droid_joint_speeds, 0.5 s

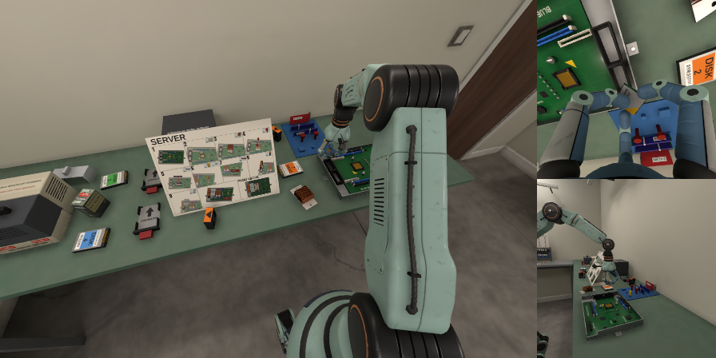R joints 21 43 77 1 56 -63, 546 -225 98, -3 -2 -100, 75 66 -3, 22, tips 0 -3 129, 24 11 131, -25 12 132. Torso joints 300. Base. Camera 43 190 695, 59 -17 -79, -27 -96 0

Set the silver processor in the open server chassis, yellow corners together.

[0.06, 0.12, -0.22, -0.04, 0.24, 1.37, 0.95, 0.000, 0.000, 0.000, 0.000, 0.000, 0.000, 0.000, 0.000, 0.000, 0.000, 0.000, 0.000, 0.000]
